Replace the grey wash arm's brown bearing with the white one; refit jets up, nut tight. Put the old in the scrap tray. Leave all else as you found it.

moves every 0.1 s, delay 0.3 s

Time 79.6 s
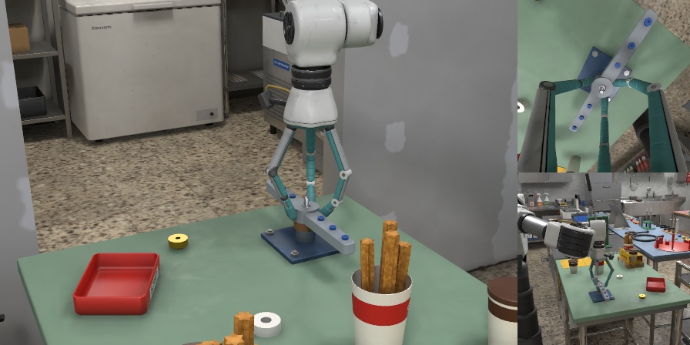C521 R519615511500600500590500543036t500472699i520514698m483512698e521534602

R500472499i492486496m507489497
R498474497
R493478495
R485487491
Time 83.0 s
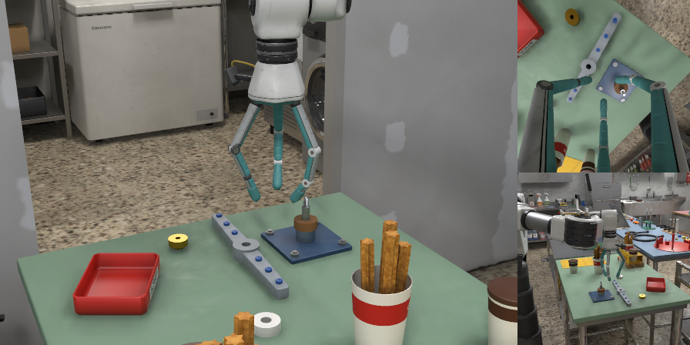C521 R508604506499600500590501543053t500467699i528516699m472516699e518528596

R511523504
R505532501
R502536499e503517502
R502533499e503516501
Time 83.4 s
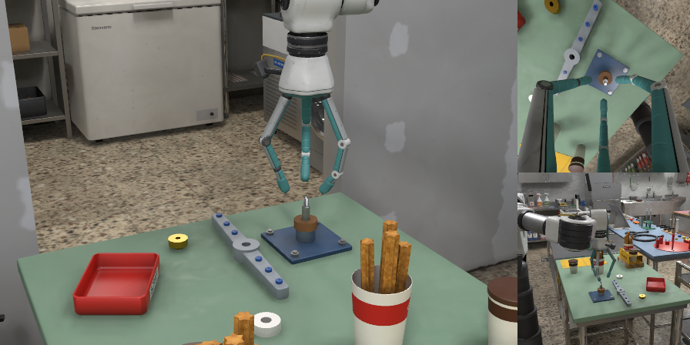C521 R517605511499600500590501543053t500467699i529517699m471516699e520528602

R501525499e502510500
R501516499e502507502
R501509500
hold
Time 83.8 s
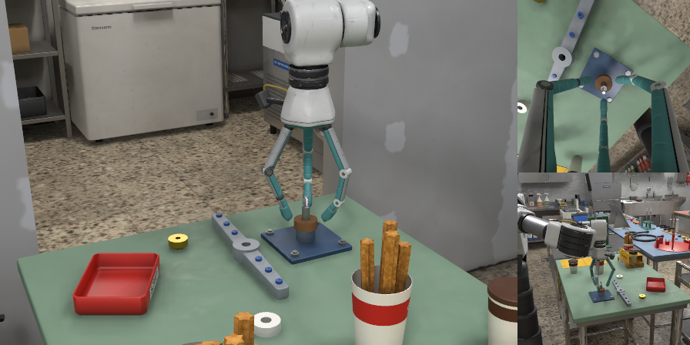C521 R518616511500600500590500543053t500467699i529517699m471516699e521534601

hold
hold
Rt500502500i498499500m502499500
Rt500504500i496497500m504498500
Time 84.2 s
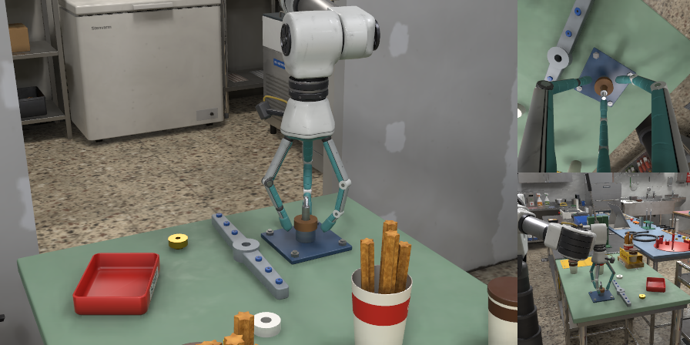C521 R518620511500600500590500543053t500467699i529517699m471516699e521535601

Rt500504500
Rt500504500i496498500m504498500
Rt500504500i496498500m503498500
Rt500504500i496498500m503498500
Rt500504500i496498500m503498500
Rt500504500i496498500m503498500
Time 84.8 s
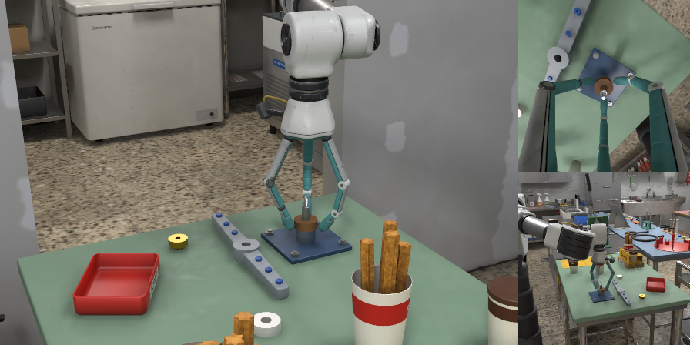C521 R518620511500600500590500543044t500472699i524514699m476514699e521535601

Rt500499500i496497500m503498500
Ri501500500m503498500
Rt500501500i499499500m500501500
Rt500506499i494496498m505498499
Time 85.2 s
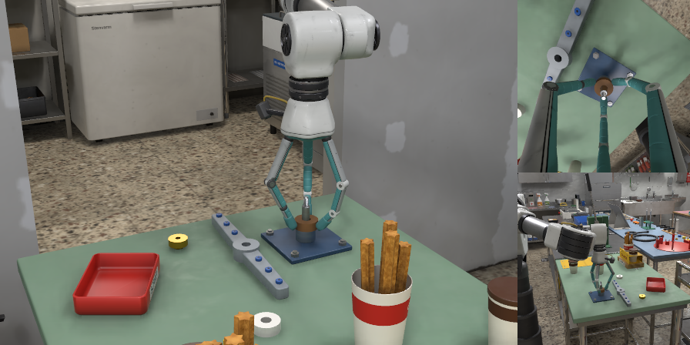C521 R518620511500600500590500543035t500476699i520512700m480512699e521535601

Rt500509498i488493496m509495497
Rt500507498i491495497m508495497
R501498499t500507498i490494497m509495497
R501492499
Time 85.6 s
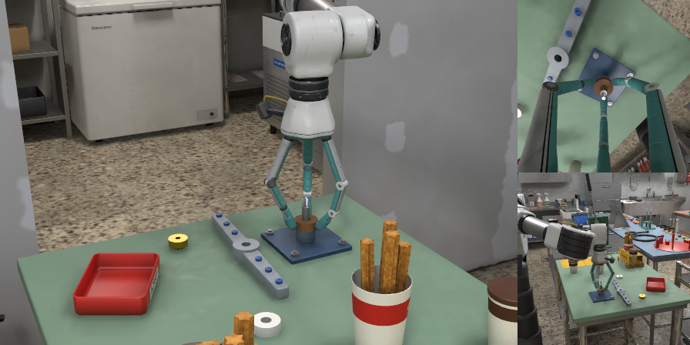C521 R518620511500600500590500543034t500476699i520512700m481511699e521535601

R501483499
R501473499
R501465499
R502462499
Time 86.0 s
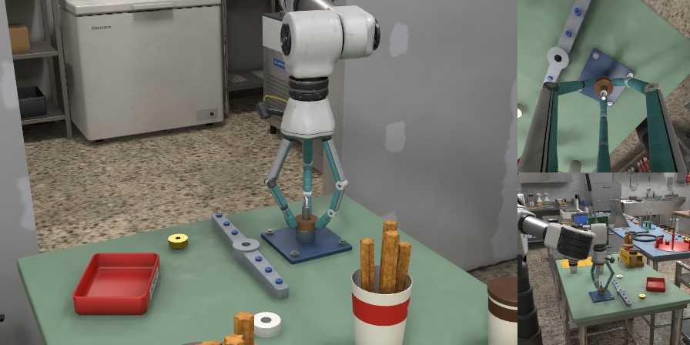C521 R518619511500600500590500543032t500477699i519511699m481510699e521535601

R501463499
R497468497501501500500
R491473493501502500500
R480480486500504499500
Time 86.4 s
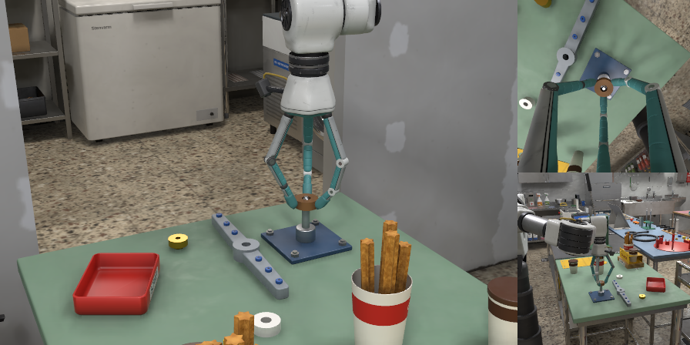C521 R518609511500600500590501543032t500477699i519511699m481510699e521530602

R468485479500507499500m509497498
R456491473500509500500
R448495468500511501500e488497468
R444500466500512501500e488499464
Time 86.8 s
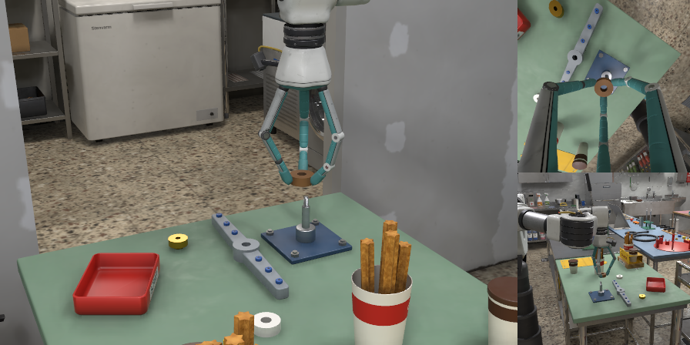C521 R515599509500600500591500541032t500477699i519511699m481510699e519525600

R443504466500512501500t500507498i488493496m511495496e489500462
R444508466500512501500t500509498i487492496m512494496e490502459
R444511467500511501500i485491495m514493495
R444513467500512501500t500510498m513494496
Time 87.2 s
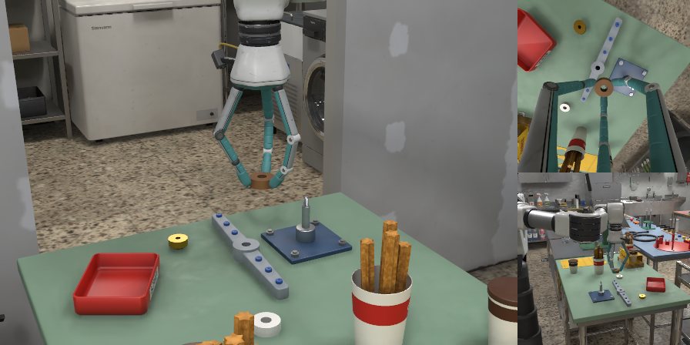C521 R498597499500600500596500529032t500477699i519512699m481511699e515524589

R445516467500512501500
R446519467500512501500
R448522469500511501500
R455525473500510502500
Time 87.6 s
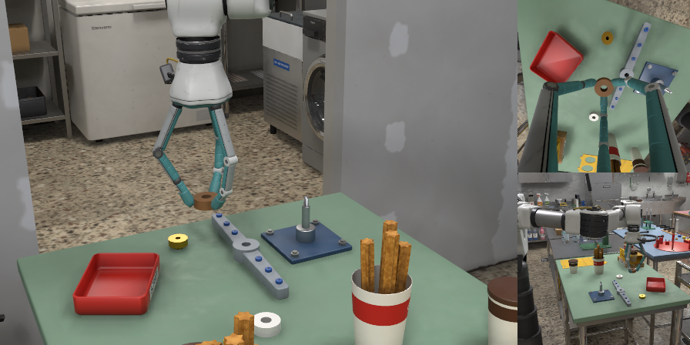C521 R477601488501600501599499516031t500477699i519511699m482511699e511525572

R464526478500508502500
R477524486499505502500
R488520492
R496513498t500507498i487493496m511495497
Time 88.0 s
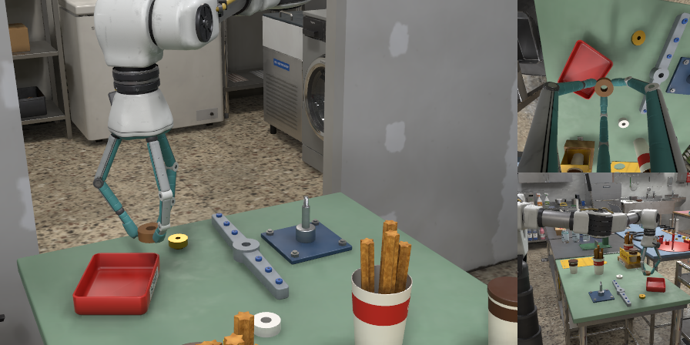C521 R459609477502600501600498502031t500478699i519512699m482511699e511529552

R499507499t500506499i490494497m509497498
Ri489494497
Rt500506498
hold
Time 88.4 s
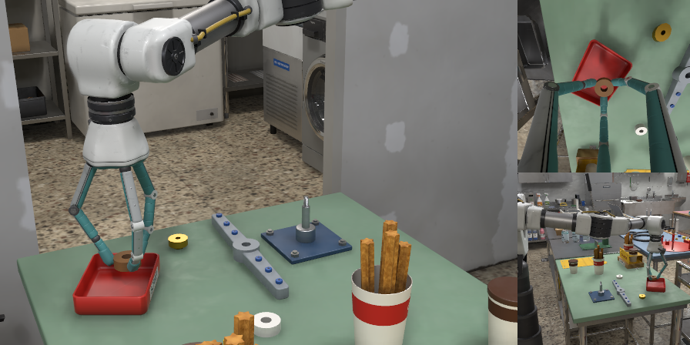C521 R452616473501600500600499498031t500478699i519512699m482511699e513533542

hold
hold
R500504502
R499511503e501502495
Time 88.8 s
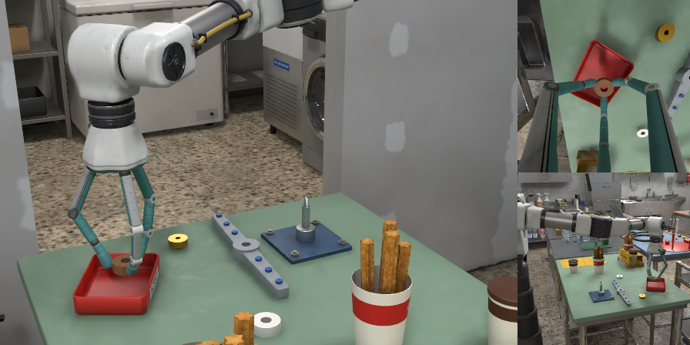C521 R452617473500600500600500498032t500478699i519512699m482511699e513534542

R498517504e502506493
R499519502
R500517501
R502514500
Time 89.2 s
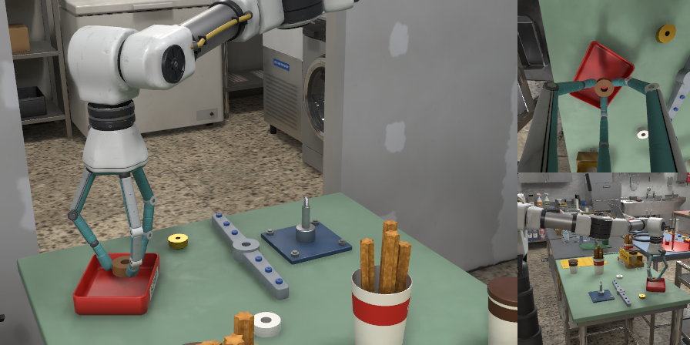C521 R452619474500600500600500498032t500478699i519512699m482511699e513534542

hold
R502503499
hold
hold
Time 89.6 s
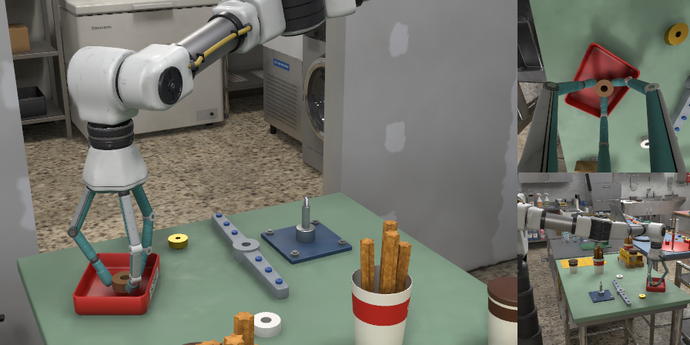C521 R451625475500600500600500498032t500478699i519512699m482511699e514537541

Rm511495497
Rt500505499i491495497m509496497
Rt500502499i497498499m503499499
R502498500t500499500i501500500m499500500
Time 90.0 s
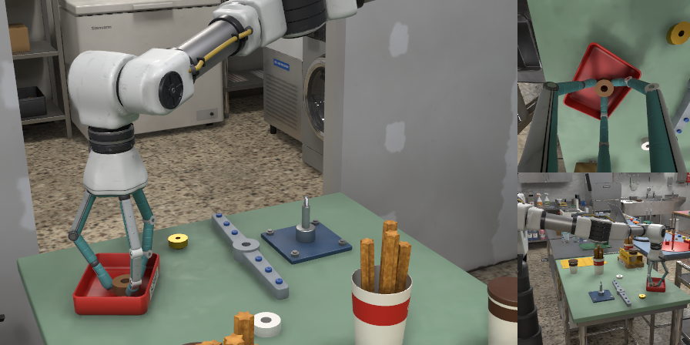C521 R451626474500600500600500498032t500477699i520512699m482511699e514538540

R502493500t500499500i501501500m499501500
R502485500t500498500i501501500m498501500
R501476499t500498500i502501500m498502500
R502470499t500495500i504502500m495503500
R505469498i504502500
R511471495501499500500t500497501
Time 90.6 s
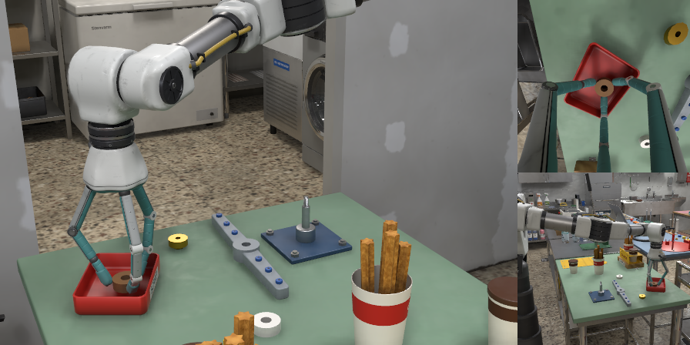C521 R451624475500600500600500498036t500475699i521513700m480512699e514537541

R522476490501497500500
R533479484501495500500m499500501e498489509
R544483479500494500500
R551488476500493500500
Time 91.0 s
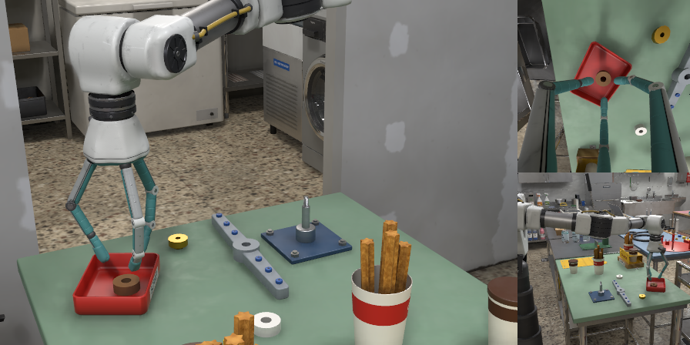C521 R453614474500600500600500498046t500470699i525515700m475515699e513532543

R556493473500493500500
R557497472500493500500
R558502472500493499500
R557506472500493499500e502504489
